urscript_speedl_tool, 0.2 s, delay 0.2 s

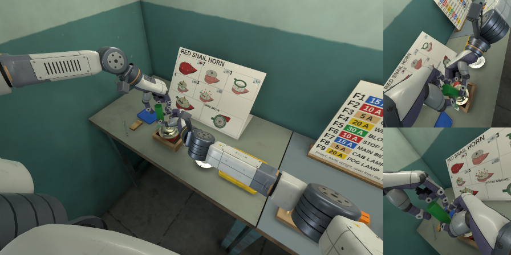R -113 480 483, -89 31 33, 35 0 94, 12, tips 15 28 124, 16 64 125, 7 45 63, -10 42 56, -22 41 51. L -117 439 484, -1 100 0, -96 -1 -30, 24, tips 15 -20 124, 15 -74 125, 6 -43 74, -10 -40 66, -22 -39 60. Base. Head 24 48. Camera 645, 0 74 67, 100 0 0

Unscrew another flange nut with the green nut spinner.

speedl(in_tool([0.000, 0.000, 0.000, 0.00, 0.00, 0.00]), a=5) # right
rq_move(255) # right
set_thumb([0.000, 0.000, 0.000]) # right
set_index([0.000, 0.000, 0.000]) # right
set_middle([0.000, 0.000, 0.000]) # right
set_ring([0.000, 0.000, 0.000]) # right
set_little([0.000, 0.000, 0.000]) # right
speedl(in_tool([0.005, 0.004, 0.000, -0.03, -0.03, 1.94]), a=5) # left
rq_move(190) # left
set_thumb([0.000, 0.000, 0.000]) # left
set_index([0.000, 0.000, 0.000]) # left
set_middle([0.000, 0.000, 0.000]) # left
set_ring([0.000, 0.000, 0.000]) # left
set_little([0.000, 0.000, 0.000]) # left
set_base([0.000, 0.000, 0.00])
set_head([0.00, 0.00])
